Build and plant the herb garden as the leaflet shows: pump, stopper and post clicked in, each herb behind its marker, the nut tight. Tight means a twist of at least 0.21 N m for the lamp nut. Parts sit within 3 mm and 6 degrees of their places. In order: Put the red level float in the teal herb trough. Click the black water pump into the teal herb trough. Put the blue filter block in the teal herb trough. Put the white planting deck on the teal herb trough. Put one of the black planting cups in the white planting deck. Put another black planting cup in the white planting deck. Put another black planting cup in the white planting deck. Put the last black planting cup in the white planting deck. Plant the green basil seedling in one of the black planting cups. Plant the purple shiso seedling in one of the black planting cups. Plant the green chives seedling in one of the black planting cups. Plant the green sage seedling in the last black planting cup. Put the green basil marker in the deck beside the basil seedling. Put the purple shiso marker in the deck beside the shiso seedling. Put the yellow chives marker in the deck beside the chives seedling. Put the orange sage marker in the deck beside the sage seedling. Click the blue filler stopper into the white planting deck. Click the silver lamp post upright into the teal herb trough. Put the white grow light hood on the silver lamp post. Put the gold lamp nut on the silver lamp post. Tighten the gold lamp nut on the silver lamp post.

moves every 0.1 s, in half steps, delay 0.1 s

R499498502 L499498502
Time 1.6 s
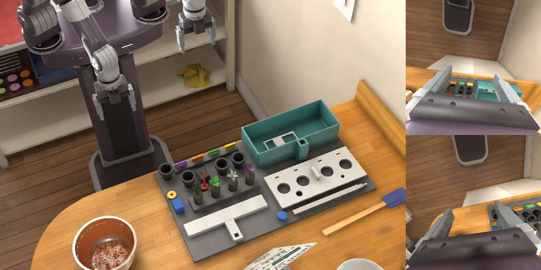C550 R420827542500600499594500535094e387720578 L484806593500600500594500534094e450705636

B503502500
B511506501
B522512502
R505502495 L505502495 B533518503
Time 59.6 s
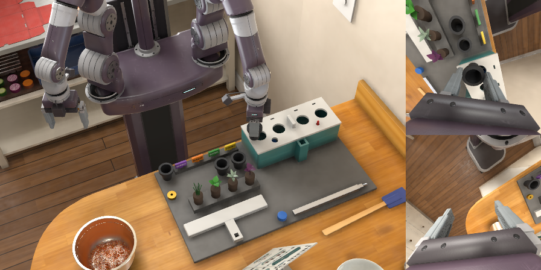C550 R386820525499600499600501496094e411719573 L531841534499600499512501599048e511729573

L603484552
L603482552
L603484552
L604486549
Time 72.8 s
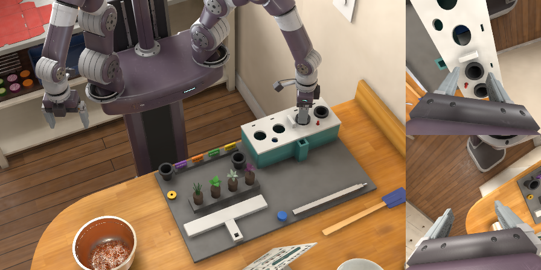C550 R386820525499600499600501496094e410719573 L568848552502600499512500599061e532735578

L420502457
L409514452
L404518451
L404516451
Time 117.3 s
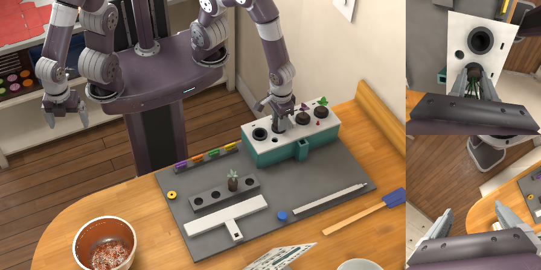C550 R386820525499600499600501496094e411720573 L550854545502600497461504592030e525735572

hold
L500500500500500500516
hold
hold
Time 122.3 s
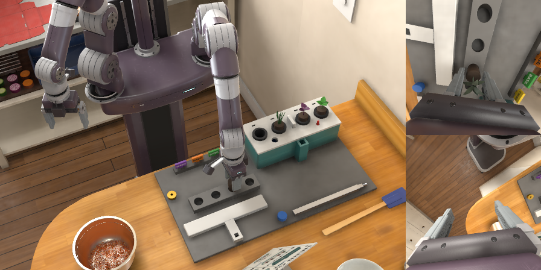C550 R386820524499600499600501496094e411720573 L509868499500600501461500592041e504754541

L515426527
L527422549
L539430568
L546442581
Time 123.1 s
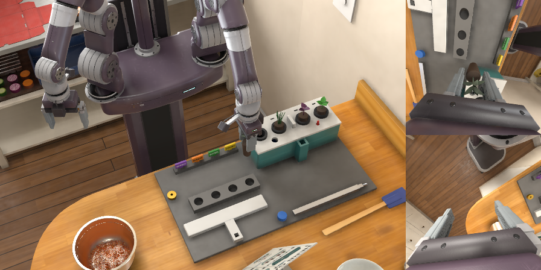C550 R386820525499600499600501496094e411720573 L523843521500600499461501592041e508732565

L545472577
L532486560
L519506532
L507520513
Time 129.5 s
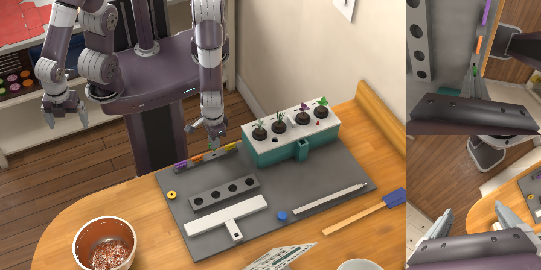C550 R385820525499600499600501496094e411720573 L496861535500600499460501592005e496739557

L549434539
L569460548
L581480557
L588490560
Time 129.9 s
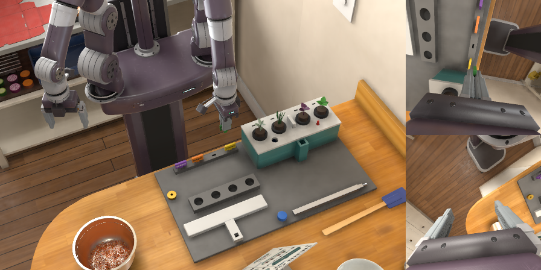C550 R385820525499600499600501496094e411720573 L507849543499600498461501592005e501729572

L591492557
L593492554503500497500
L594492552
L598492549
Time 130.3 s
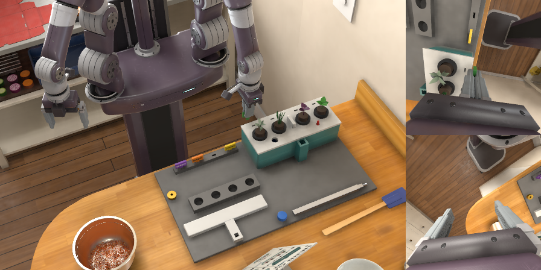C550 R386820525499600499600501496094e411720573 L527847555499600499460501592005e509727580

L599490544
L599490540
L601492538
L602492533
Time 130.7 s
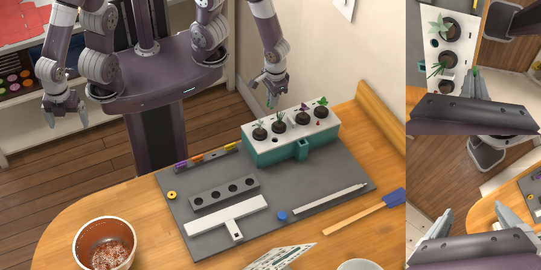C550 R386820525499600499600501496094e411720573 L548845563499600499460501592005e519728585

L603492529
L606492526
L603492522
L588498518
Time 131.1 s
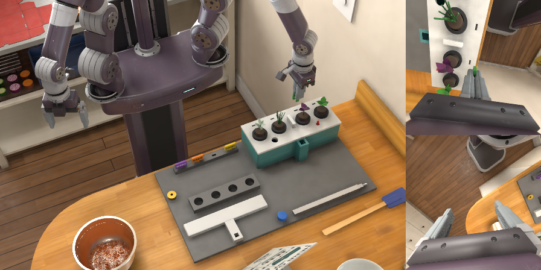C550 R386820525499600499600501496094e411720573 L570844569499600499460501592005e530731587

L568506513
L539516508
L516524504
L502518501
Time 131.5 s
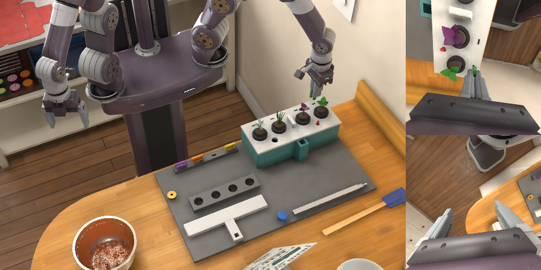C550 R386820525499600499600501496094e411720573 L582846571500600499460500592005e539736588

hold
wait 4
L498498499
hold
hold
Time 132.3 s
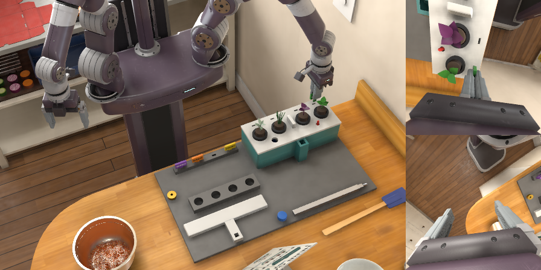C550 R386820525499600499600501496094e411720573 L582848571500600500460500592005e540737587

hold
L498500501
L498504501501502498500
L498508501
L498510501
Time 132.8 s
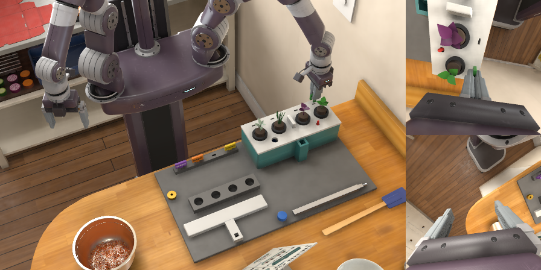C550 R386820525499600499600501496094e411720573 L582849571501600500461500592005e540737587

L498510501
L498510501
L498508501
L498508501
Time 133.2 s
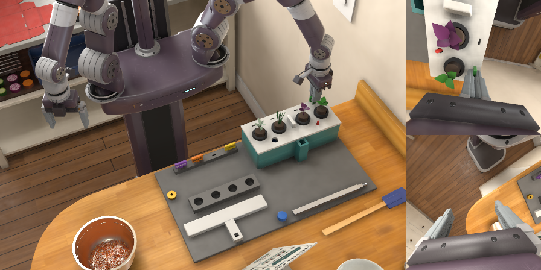C550 R386820525499600499600501496094e411720573 L582851571501600500461500592005e541738587

L498508501
L498510501
L498510501
L498510501
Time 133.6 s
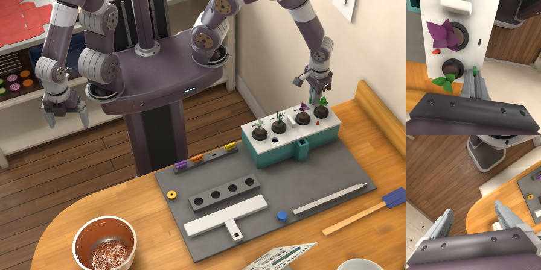C550 R386820525499600499600501496094e411720573 L582854571501600500461500592005e542740586

L498508501
L498508501
L498508501
L498510499
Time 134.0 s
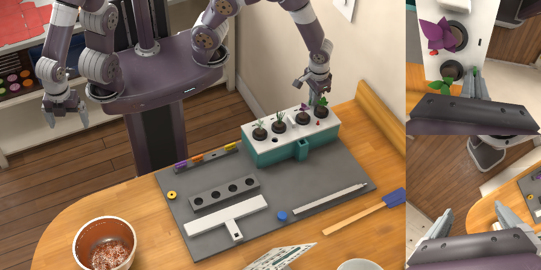C550 R386820525499600499600501496094e411720573 L582856571501600500461500592005e543741586

L498508499
L498498501
hold
hold
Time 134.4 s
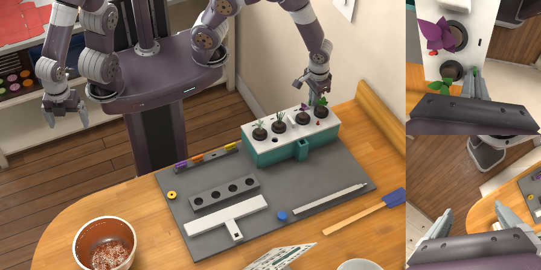C550 R386820525499600499600501496094e411720573 L582856572501600500461500592005e544741586

hold
hold
hold
L499500498500500500510
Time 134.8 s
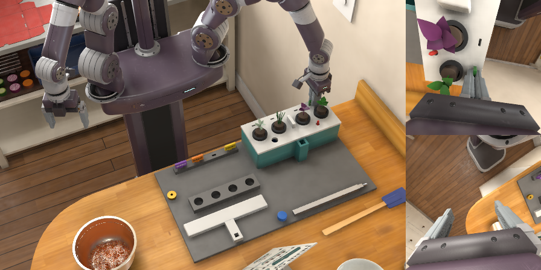C550 R386820525499600499600501496094e411720573 L582856572501600500461500592005e544741586

hold
hold
L498498501
L498494501
L498472501
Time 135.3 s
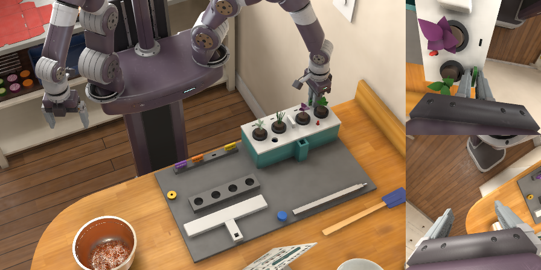C550 R386820525499600499600501496094e411720573 L582856571501600500461500592015e544741586

L496444499
L487422497
L476416496500500500505
L463440491
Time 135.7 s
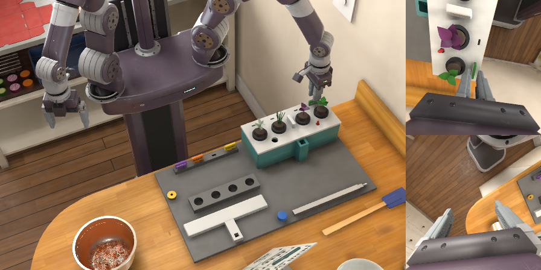C550 R386820525499600499600501496094e411720573 L581846571501600500461501592015e538735588

L447476487
L426502480
L410514474
L401520470
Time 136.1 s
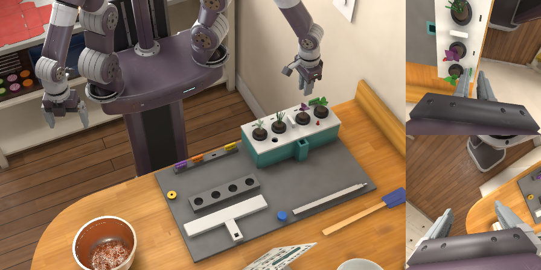C550 R386820525499600499600501496094e411720573 L570839568502600500461501592020e527729588

L395520470501500502500
L394520468
L398522465
L400522464
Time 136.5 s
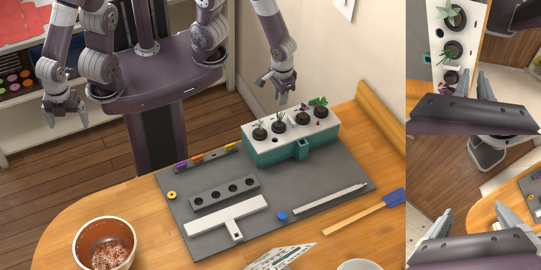C550 R386820525499600499600501496094e411720573 L549843561502600501461500592020e518727585

L399522462
L399522461
L399520461
L400520458
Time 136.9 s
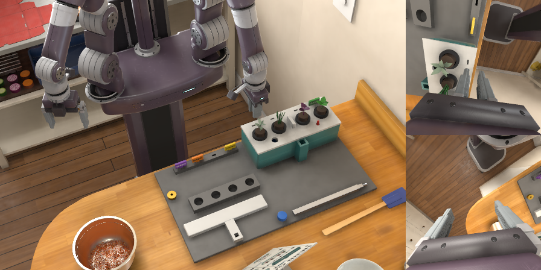C550 R386820525499600499600501496094e411720573 L527848553503600501461500592020e510728579

L401522456
L401522456
L401522454
L403522453
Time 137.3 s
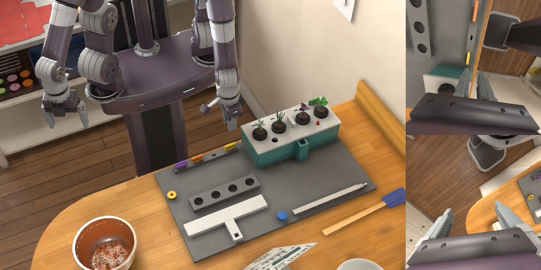C550 R386820525499600499600501496094e411720573 L506852544503600501461500592020e500731571

L404522451
L406522448
L406520448
L408520450
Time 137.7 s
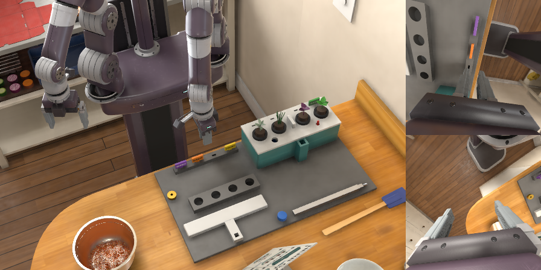C550 R385820525499600499600501496094e411720573 L486857534503600501461500592020e489736562

L414522450
L438526462
L464528481
L485518491
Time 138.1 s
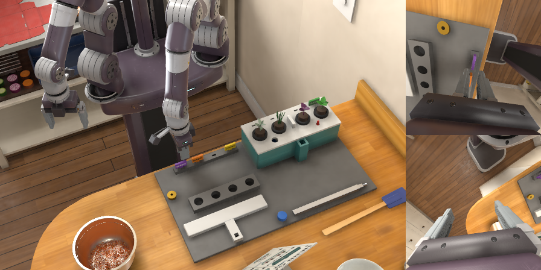C550 R385820525499600499600501496094e411720573 L469862524502600501461500592020e479743555

hold
L501500502499500502500
hold
hold
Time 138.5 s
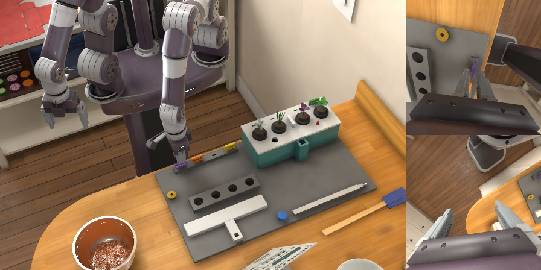C550 R385820525499600499600501496094e411720573 L466865523501600501461500592020e477745553

hold
hold
L502500501
L505500503
hold
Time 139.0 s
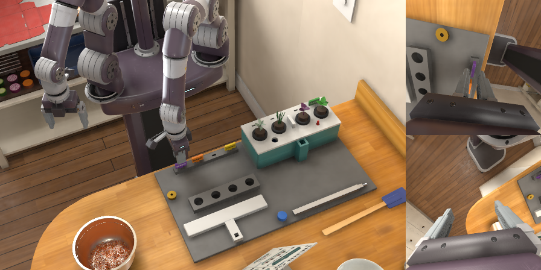C550 R385820525499600499600501496094e411720573 L467865523501600501461500592020e477745553

hold
hold
L500520500
L500538500
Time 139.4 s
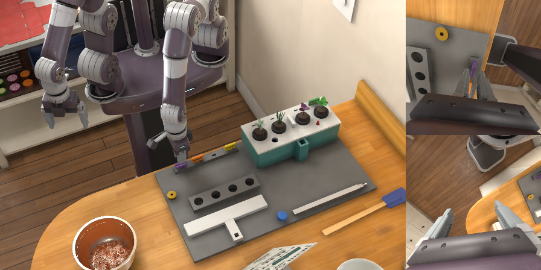C550 R385820525499600499600501496094e411720573 L467865523501600500461500592020e478745553

L501540502
L501532502
L502520501
L502508501
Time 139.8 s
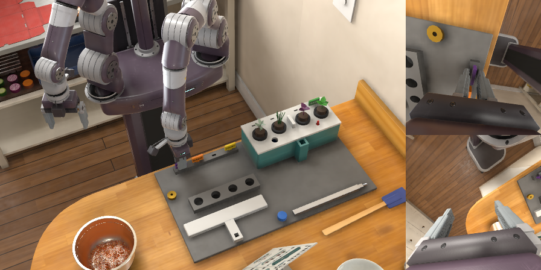C550 R385820524499600499600501496094e411720573 L467874523501600501461499592020e476751549

hold
hold
L501498502498500501479
hold
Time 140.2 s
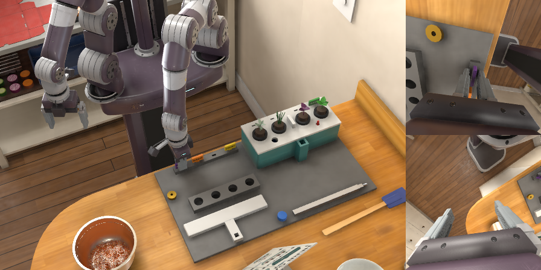C550 R385820525499600499600501496094e411720573 L467874523501600500461500592017e476752548

hold
hold
L502494501
L502470501
L505442505
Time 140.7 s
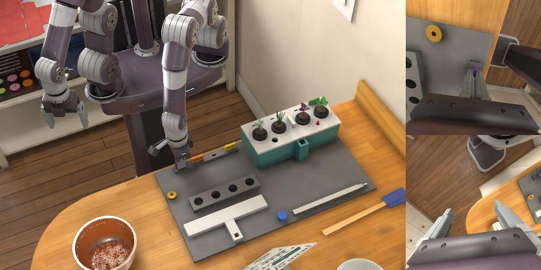C550 R385820525499600499600501496094e411720573 L467874523501600500461500592005e476751548

L519422516
L536418528
L561436544
L581460555
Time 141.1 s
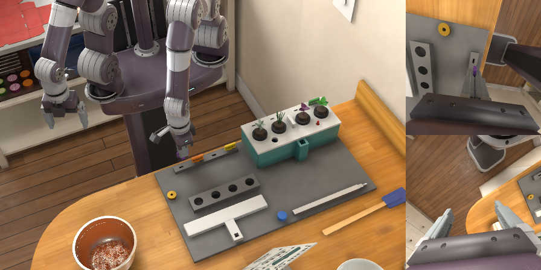C550 R385820525499600499600501496094e411720573 L470859526500600499461501592005e481740558

L591476561
L594482560
L596484559
L598482557
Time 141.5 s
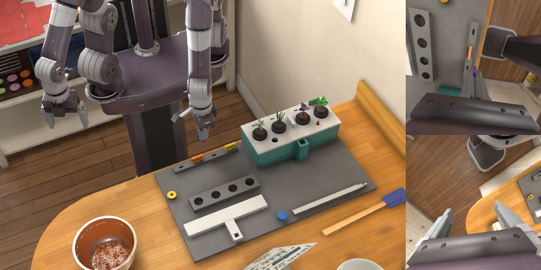C550 R385820525499600499600501496094e411720573 L489852537499600499461501592005e492732568

L599482555
L600482550
L603482545
L605482545
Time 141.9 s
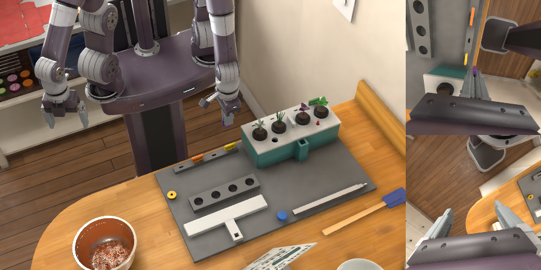C550 R385820525499600499600500496094e411720573 L510848548499600499461501592005e502728578

L604482541
L605482538
L607482536
L608482532
